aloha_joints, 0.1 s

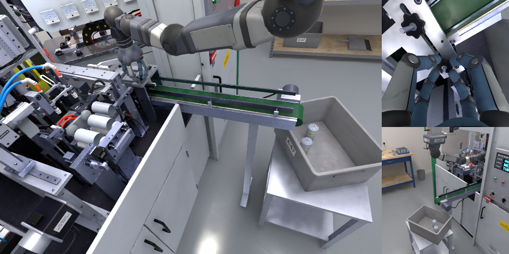R joints 13 65 42 -1 -107 -116, 568 -134 1004, -1 0 -100, -24 97 0, 27, tips 0 -23 147, 20 2 146, -1 20 147, -23 -4 147. Torso joints 396. Base. Camera -2 475 1504, 35 -57 -74, -92 -36 -15
[0.230, 1.129, 0.739, -0.014, -1.874, -2.030, 0.18, 0.000, -0.023, 0.147, 0.020, 0.002, 0.146, -0.001, 0.020, 0.147, -0.023, -0.004, 0.147, 0.396, 0.000, 0.000, 0.000]

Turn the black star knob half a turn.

[0.226, 1.137, 0.733, -0.002, -1.867, -2.065, 0.18, 0.000, -0.022, 0.146, 0.020, 0.001, 0.146, -0.001, 0.020, 0.146, -0.024, -0.003, 0.146, 0.396, 0.000, 0.000, 0.000]
